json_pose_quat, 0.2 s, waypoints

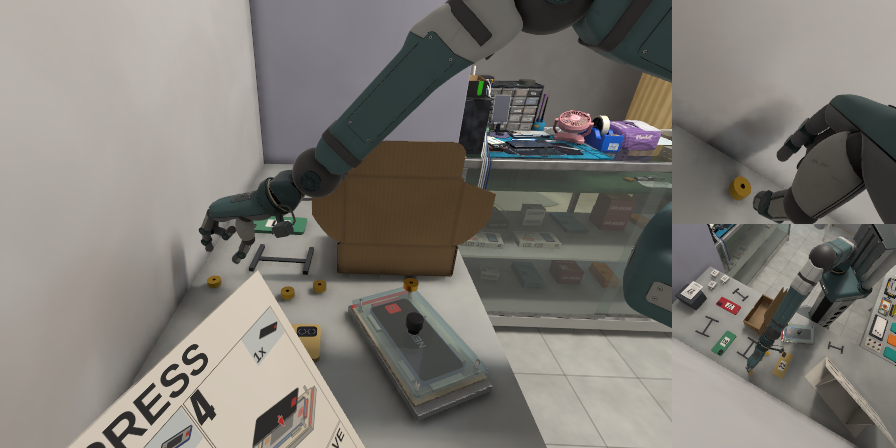R 640 471 84, 25 19 -95, 75 58 32, 22, tips 15 21 124, 15 73 126, 6 44 74. Base. Camera 78 664 452, 68 -55 -49, -62 -78 1
{"arm": {"position": [0.640, 0.471, 0.084], "rotation": [0.071, 0.433, 0.887, 0.144], "gripper": 0.022, "thumb": [0.015, 0.021, 0.124], "index": [0.015, 0.073, 0.126], "middle": [0.006, 0.044, 0.074]}, "base": [0.000, 0.000, 0.000]}

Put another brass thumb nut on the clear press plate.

{"arm": {"position": [0.646, 0.477, 0.070], "rotation": [0.049, 0.436, 0.893, 0.098], "gripper": 0.023}}
